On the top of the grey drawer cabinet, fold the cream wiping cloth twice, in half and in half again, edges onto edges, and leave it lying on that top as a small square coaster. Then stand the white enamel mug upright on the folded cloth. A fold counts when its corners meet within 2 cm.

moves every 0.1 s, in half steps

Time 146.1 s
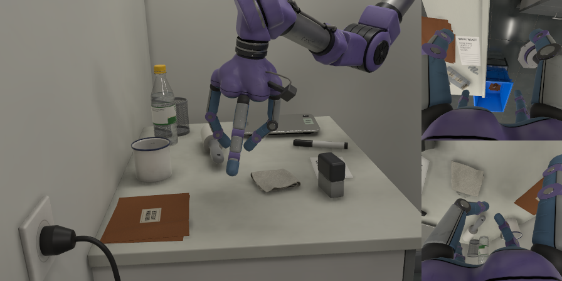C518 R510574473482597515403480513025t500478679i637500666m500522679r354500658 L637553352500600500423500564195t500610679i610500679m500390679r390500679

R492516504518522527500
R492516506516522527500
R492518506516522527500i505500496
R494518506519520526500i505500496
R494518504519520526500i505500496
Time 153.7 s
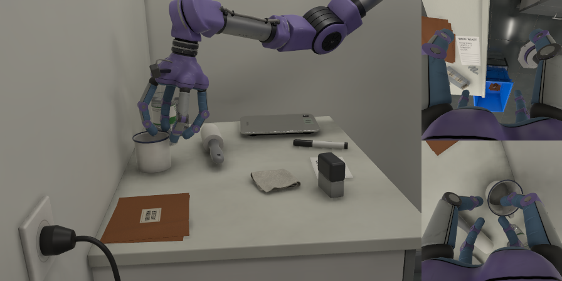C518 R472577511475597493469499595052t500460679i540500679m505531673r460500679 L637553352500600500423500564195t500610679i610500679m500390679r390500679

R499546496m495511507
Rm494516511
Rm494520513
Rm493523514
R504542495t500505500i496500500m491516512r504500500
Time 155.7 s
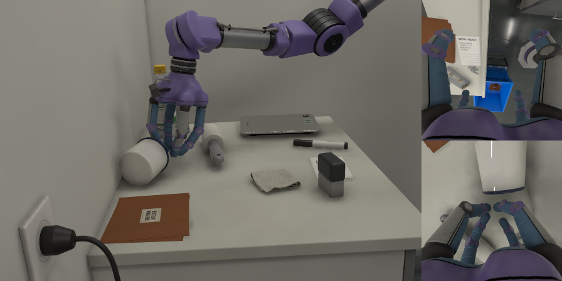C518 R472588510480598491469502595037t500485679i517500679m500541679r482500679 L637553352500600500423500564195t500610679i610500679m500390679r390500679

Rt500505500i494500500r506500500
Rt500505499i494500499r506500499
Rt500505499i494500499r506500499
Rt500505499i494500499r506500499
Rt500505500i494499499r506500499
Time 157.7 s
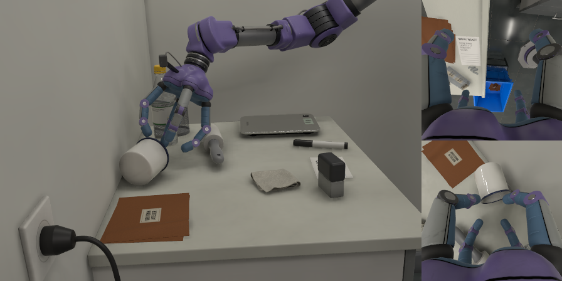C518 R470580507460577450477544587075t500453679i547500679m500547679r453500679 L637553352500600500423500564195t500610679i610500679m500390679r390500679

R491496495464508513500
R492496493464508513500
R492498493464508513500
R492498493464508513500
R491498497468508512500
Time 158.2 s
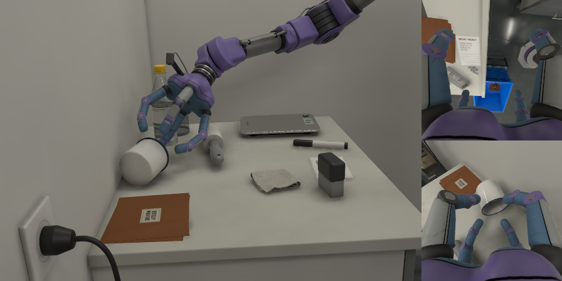C518 R467578505449553433476567571075t500453679i547500679m500547679r453500679 L637553352500600500423500564195t500610679i610500679m500390679r390500679

R494498500480506508500
R500500500
hold
hold
hold
R499502496
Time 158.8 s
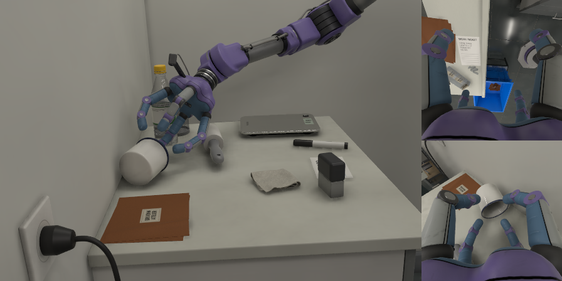C518 R467578505446548431476570567075t500453679i547500679m500547679r453500679 L637553352500600500423500564195t500610679i610500679m500390679r390500679

R501502492501500498500
R502502488499502496500
R502502488499502496500
R500502489499502496500
R498500489
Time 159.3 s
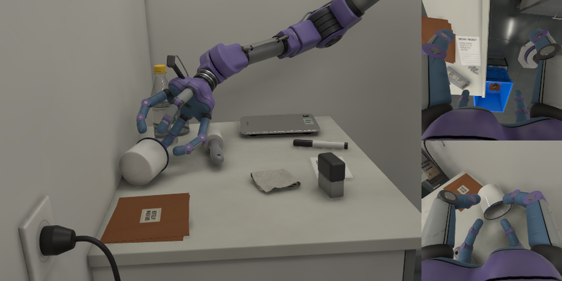C518 R467579502447550431479571567075t500453679i547500679m500547679r453500679 L637553352500600500423500564195t500610679i610500679m500390679r390500679

R498500489
R496500488
R495502490
R495502490
R497500490
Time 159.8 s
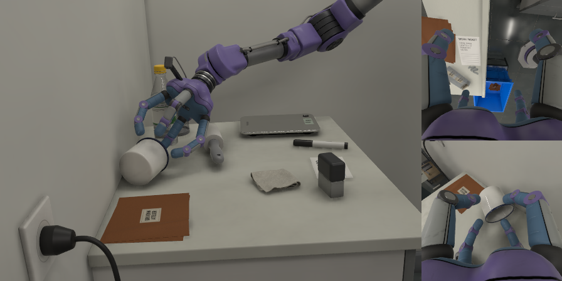C518 R466579499447550431479571567075t500453679i547500679m500547679r453500679 L637553352500600500423500564195t500610679i610500679m500390679r390500679

R496500488
R496500488
R496500488
R496500488
R498502489
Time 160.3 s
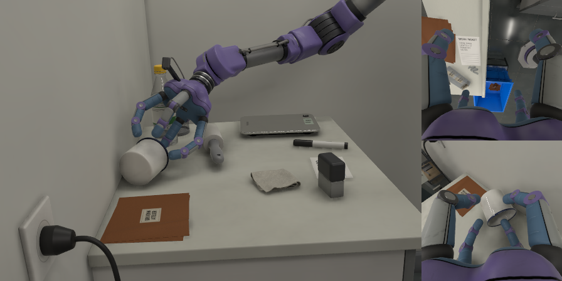C518 R465579496447550431479571567075t500453679i547500679m500547679r453500679 L637553352500600500423500564195t500610679i610500679m500390679r390500679

R497502490
R495500490
R495498490
R498500493
hold
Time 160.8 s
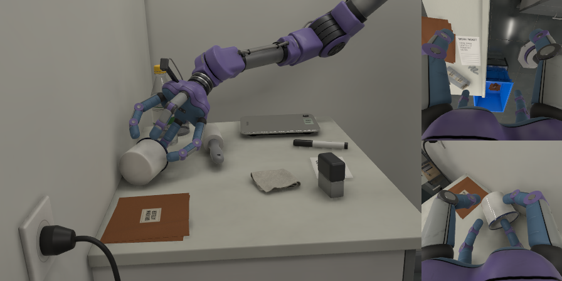C518 R464579494447550431479571567075t500453679i547500679m500547679r453500679 L637553352500600500423500564195t500610679i610500679m500390679r390500679

hold
Rt500502500i499500500m500498500r503500499
Rt500505500i496500500m500494500r507500499
Rt500505500
Rt500505500i496500500m500494500r505500500
Rt500505500i496500500m500494500r504500500
Rt500505500i496500500m500494500r504500500
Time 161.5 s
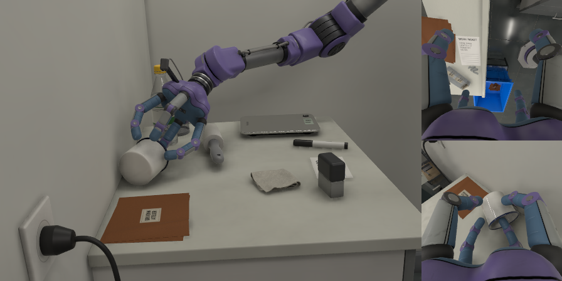C518 R465579494447550431479571567060t500460679i542500679m500539679r461500679 L637553352500600500423500564195t500610679i610500679m500390679r390500679

Rt500505500i496500500m500494500r505500500
Rt500505500i496500500m500494500r505500500
Rt500505500i496500500m500494500r505500500
Rt500505500i496500500m500494499r505500500
Rt500505500i496500500m500494499r505500500
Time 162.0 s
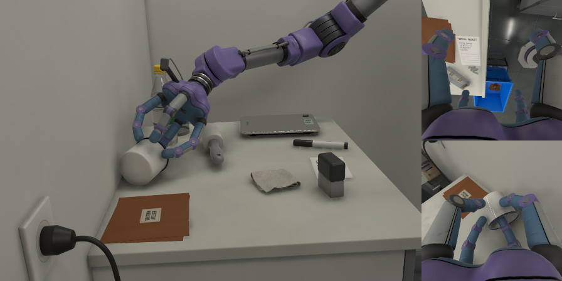C518 R465579494447550431479571567043t500468679i536500679m500530679r468500679 L637553352500600500423500564195t500610679i610500679m500390679r390500679

Rt500505500i496500500m500494500r505500500
Rt500505500i495500500r505500500
Rt500505500i495500500m500495500r505500500
Rt500505500i495500500m500494500r505500500
Rt500505500i495500500m500494500r505500500
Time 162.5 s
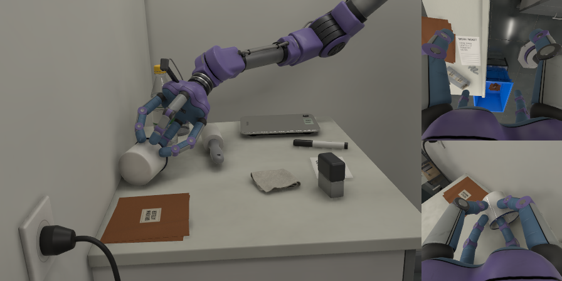C518 R465579494447550431479571567027t500476679i530500679m500523679r475500679 L637553352500600500423500564195t500610679i610500679m500390679r390500679

Rt500505500i500501500m500494500r506500500
Rt500505500i501501500m500494500r501500500
Rt500505500m500494500r500500499
Rt500506500m500494500
Rt500506500m500498499
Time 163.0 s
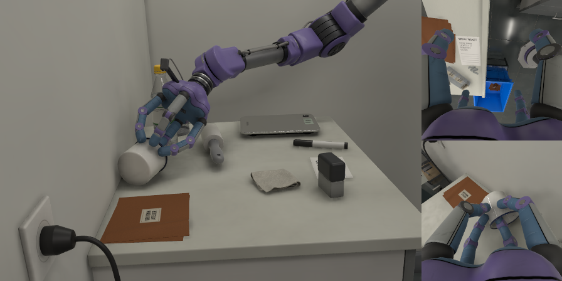C518 R465579494447550431479571567013t500483679i530500679m500516680r477500679 L637553352500600500423500564195t500610679i610500679m500390679r390500679

Rt500506500
Rt500506500
Rt500506500
Rt500502498i495500498m500494497r504500498
Rt500506494i487500494m500486492r512500494
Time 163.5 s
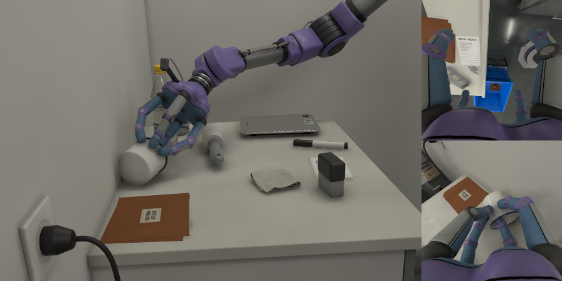C518 R465579494447549431479571567005t500492680i529500679m500516680r477500679 L637553352500600500423500564195t500610679i610500679m500390679r390500679

Rt500511491i481500490m500478487r519500490
Rt500511493i481502491m500477486r519502490
Rt500507496i486505494m500477486r515504492
Rt500507496i496506499m500476485r512503493
Rt500503498i505507503m499482490r506503497
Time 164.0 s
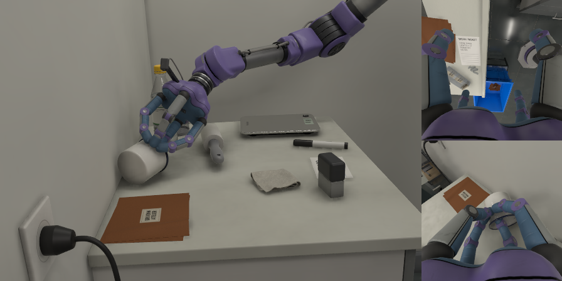C518 R465579494447549431479571567000t500496675i516497673m500514679r485497675 L637553352500600500423500564195t500610679i610500679m500390679r390500679

Ri505508503m499483490
Rt500504497i504509502m498479487r507503496
Rt500506497i501510501m498477485r509502495
Rt500507496i499511500m497474483r511502493
Ri498511500r512502493
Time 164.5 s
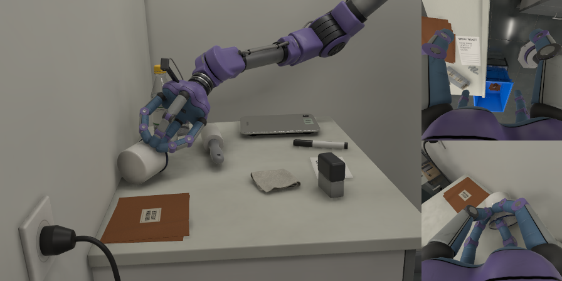C518 R465579494447549431479571567000t500496675i517497674m499514679r485498675 L637553352500600500423500564195t500610679i610500679m500390679r390500679

Rt500507495i499512500m497476484
Rm497476484
Rm496475484
hold
Rm496475483
hold
Ri500511500m495474483
Rm495474482
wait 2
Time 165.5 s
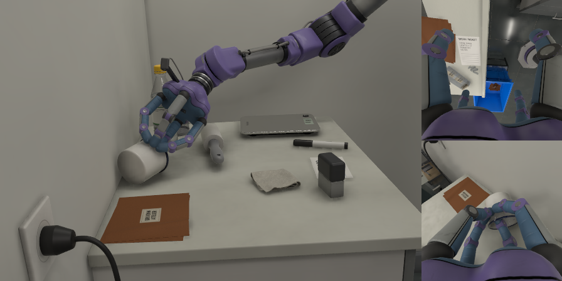C518 R465579494447549431479571567000t500497675i517497673m498514679r485498675 L637553352500600500423500564195t500610679i610500679m500390679r390500679

hold
hold
R512490496508498496500t500508495i499512500m495473481r513502492
R525476494515496495500m495472480r514502492
R532468492520496492500m496471479r514502491
R530468492522494491500
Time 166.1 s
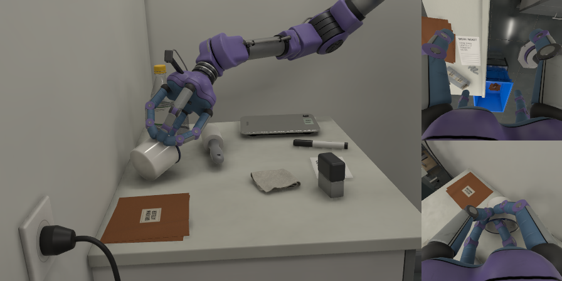C518 R469576493449556435479566572000t500497675i517502674m496513678r486497675 L637553352500600500423500564195t500610679i610500679m500390679r390500679

R526468488527494490500t500508494i499507499m498472480
R524468487529492491500
R520470486529492489500i498504499
R515476486529492489500
R514480486529492489500
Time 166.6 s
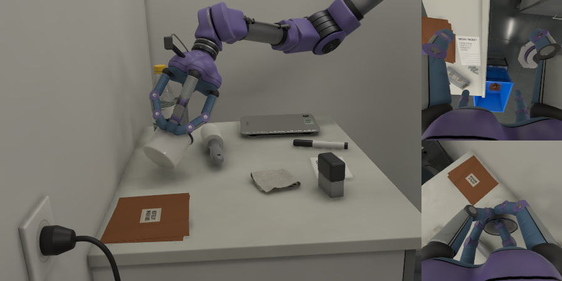C518 R475569491459575448479548585000t500497674i517504674m495513678r486497674 L637553352500600500423500564195t500610679i610500679m500390679r390500679

R514484484529492489500
R512486483531492490500
R513490481530492492500
R512492483530492492500 L500500500
R512492483529494491500t500508495
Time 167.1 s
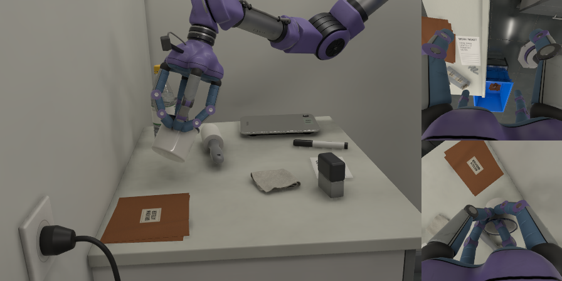C518 R479567488469590469476524594000t500497674i517504674m495513678r486497674 L637553352500600500423500564195t500610679i610500679m500390679r390500679

R508494488519496494500
Rm499471480
Ri498504499
Rm500471480
hold
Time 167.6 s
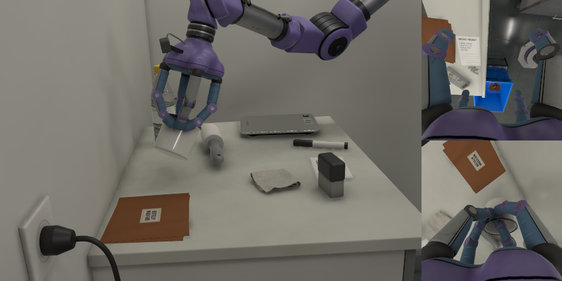C518 R480567487471592474475519595000t500497675i517503674m495513678r486496674 L637553351500600500423500564195t500610679i610500679m500390679r390500679

hold
R505500493510488497500
R510502489519478494500
R514502484524472492500i498503499
R514502486526472492500
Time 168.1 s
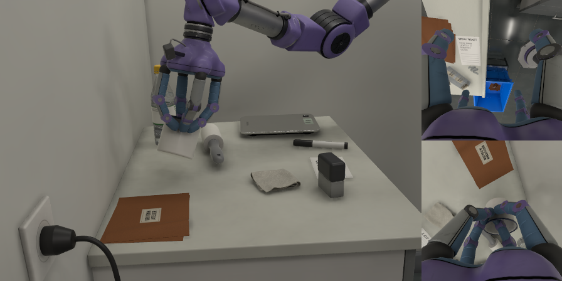C518 R482567485479596482461508592000t500497675i517503674m495513678r486496674 L637553352500600500423500564195t500610679i610500679m500390679r390500679

R514502486526472492500
R516504484526472492500
R515504486526472492500
R514502486525474494500
R514502486525474494500
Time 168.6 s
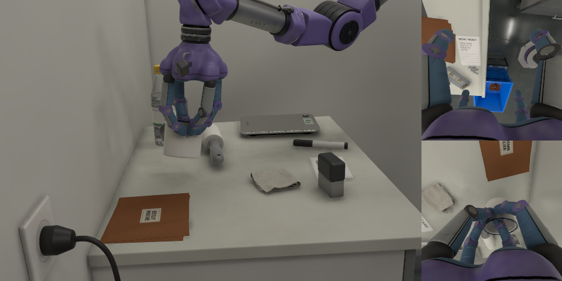C518 R486568482488599500440492579000t500497675i517503674m495513678r486496674 L637553352500600500423500564195t500610679i610500679m500390679r390500679

R515504486524472493500
R517502487524470493500
R519502488524470493500
R522502486521470495500
R525504490520470497500m501471479
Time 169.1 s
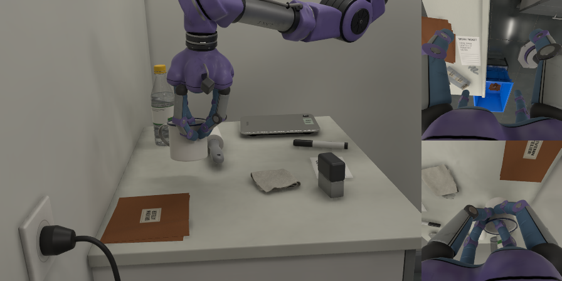C518 R491569479491598517420483558000t500497675i517503674m495513678r486496674 L637553351500600500423500564195t500610679i610500679m500390679r390500679

R528504493518468498500
R534504495514466496500
R539502499510464497500
R546502501504462499500
R549500505502462501500
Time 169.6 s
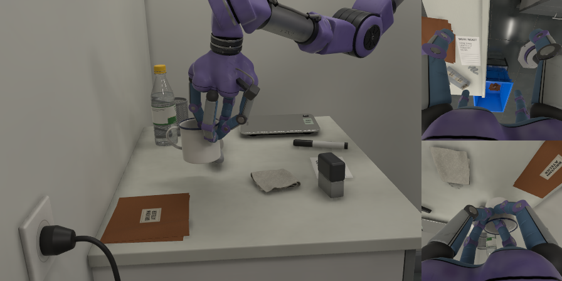C518 R500570478486596523407480531000t500497675i517503674m496513678r486496674 L637553352500600500423500564195t500610679i610500679m500390679r390500679

R549500506501464498500
R547500506501464498500
R547502504501464498500
R547502504501464498500
R547502504501464498500
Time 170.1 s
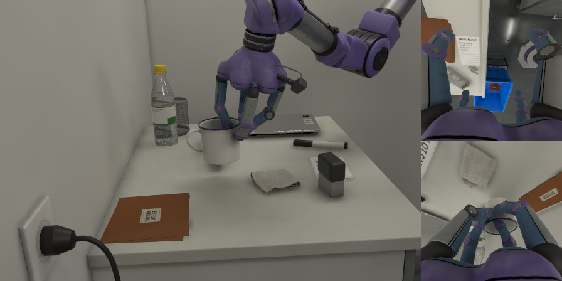C518 R513570480479596516402480495000t500497675i517503674m496513678r486496674 L637553352500600500423500564195t500610679i610500679m500390679r390500679

R547502504501462498500
R547504504500462500500
R547504506500464500500
R547506506501464498500
R545506505501462498500
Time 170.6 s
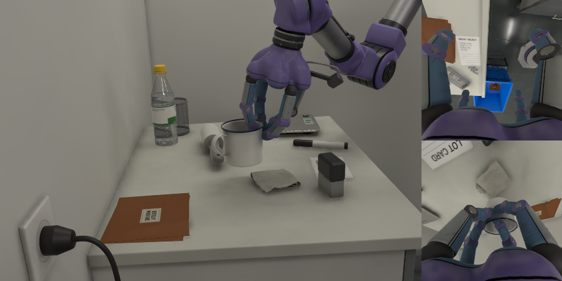C518 R524571481475596509408480466000t500497675i517503674m496513678r486496674 L637553352500600500423500564195t500610679i610500679m500390679r390500679

R545508505501462498500
R545510505500464500500
R545512505500464500500
R543522505500464500500
R537530504501468498500
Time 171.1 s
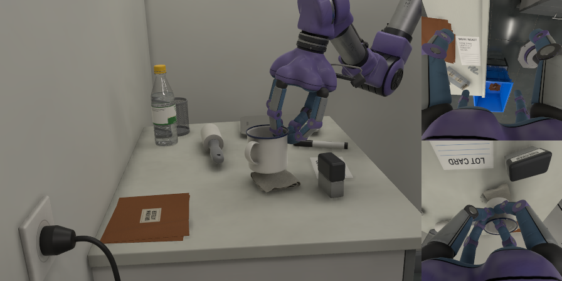C518 R537575482473596500427480435000t500497675i517503674m496513678r486496674 L637553352500600500423500564195t500610679i610500679m500390679r390500679

R522524504501480498500
hold
hold
R500500500
hold
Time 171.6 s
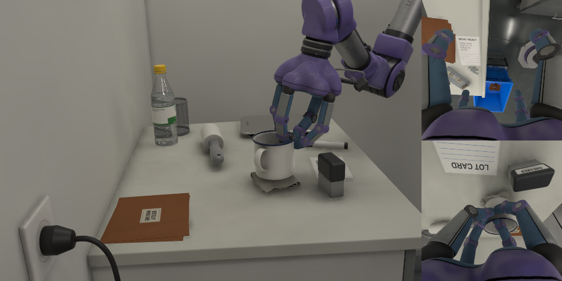C518 R539578482474597498431480430000t500497675i517503674m496513678r486496674 L637553352500600500423500564195t500610679i610500679m500390679r390500679

R497502501499492502500
R494504506499478502500
R490506511497466501500
R489508513497462501500
R492506512497470503500
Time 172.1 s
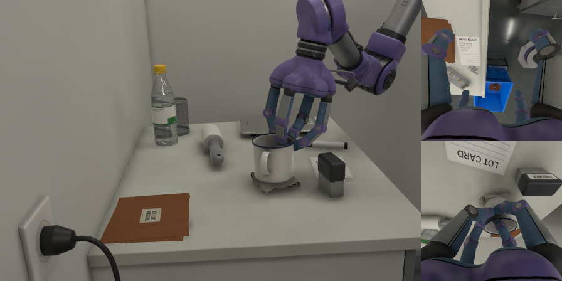C518 R537579484474596491449479416000t500497675i517503674m496513678r486496674 L637553352500600500423500564195t500610679i610500679m500390679r390500679

hold
hold
R500500500500500500500
R500500500
R500500500
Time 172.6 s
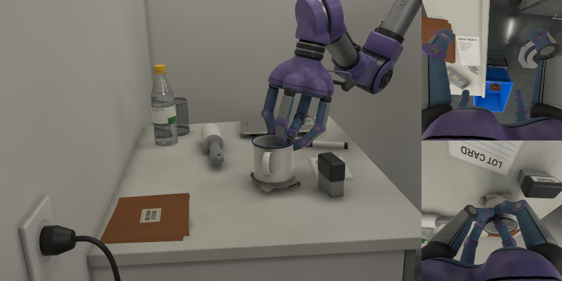C518 R536579484474596490452478415000t500497675i517503674m496513678r486496674 L637553352500600500423500564195t500610679i610500679m500390679r390500679

R500504500
R502508501
R502512501
R502512501500498500500
R502512501
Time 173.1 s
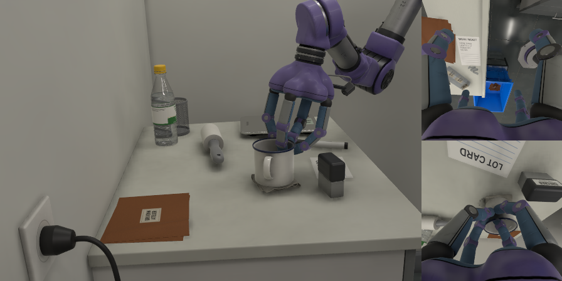C518 R537582484474596490453478414000t500497675i517503674m496513678r486496674 L637553352500600500423500564195t500610679i610500679m500390679r390500679

R502510501
R502510501i499503499
R502512501
R502514501m502471479
R500498500
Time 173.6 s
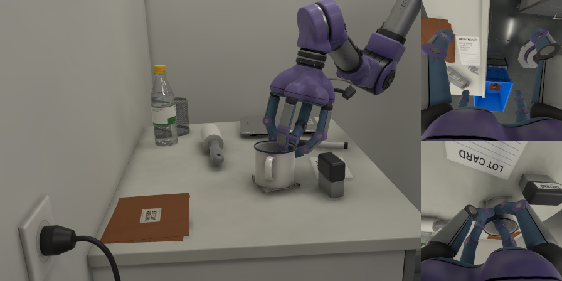C518 R537584485474596489453478415000t500497675i517503674m495513678r486496674 L637553352500600500423500564195t500610679i610500679m500390679r390500679

hold
hold
hold
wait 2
Rt500506497i499502500m501480488r509502495
Rt500501499i500501500m500495497r502501499
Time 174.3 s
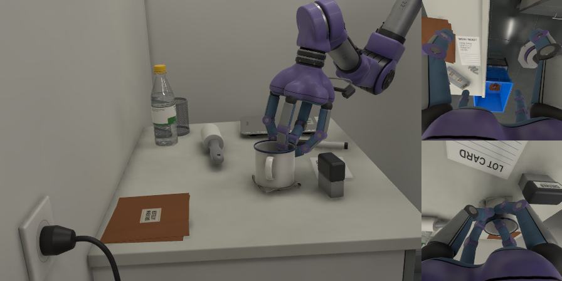C518 R537583485474596490453478414000t500497675i517503674m496513678r486496674 L637553352500600500423500564195t500610679i610500679m500390679r390500679

R500500500501500498500t500498500i502500500m500501500r499500500
Rt500496500i504500500m500503500r497500500
Rt500491501i508499501m501508500r493501501
Rt500485503i509498503m504511500r492503502
Rt500485503i506498504m505510500r495503503
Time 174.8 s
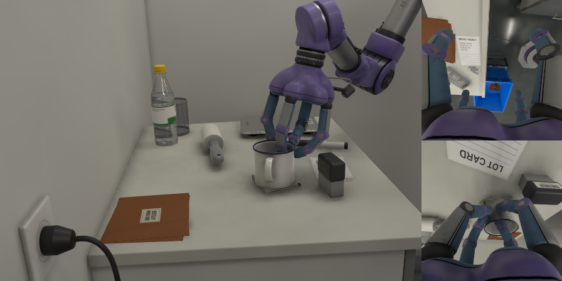C518 R537583485475596490453479414015t500487676i524502675m496521678r479497676 L637553352500600500423500564195t500610679i610500679m500390679r390500679

Rt500490502i501498503m503504500r498503502
Rt500488501i505499502m501508500r492502502
R499500504t500490501r491502501
R499500508r491501501
R499500510i503500500r496500500
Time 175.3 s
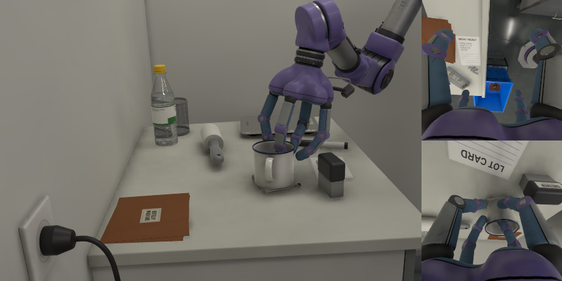C518 R537583485475596490453479414043t500469679i531500679m499531678r469500679 L637553352500600500423500564195t500610679i610500679m500390679r390500679

R499500510t500497500i504500500m501503500r497500500
R499502510t500497500
R499502508t500493500i507500500m500507500r493500500
Rt500494500
R499500502
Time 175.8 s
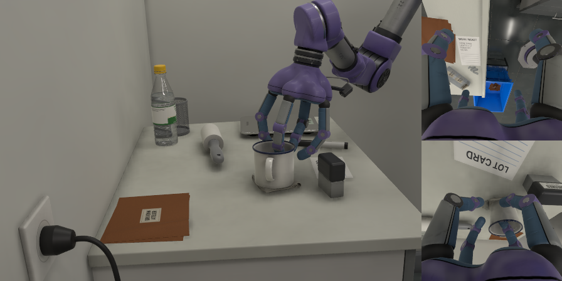C518 R537583487475596490453479414056t500462679i538500679m500537678r462500678 L637553352500600500423500564195t500610679i610500679m500390679r390500679

hold
hold
hold
R502468501495500507500
R502438501491500514500
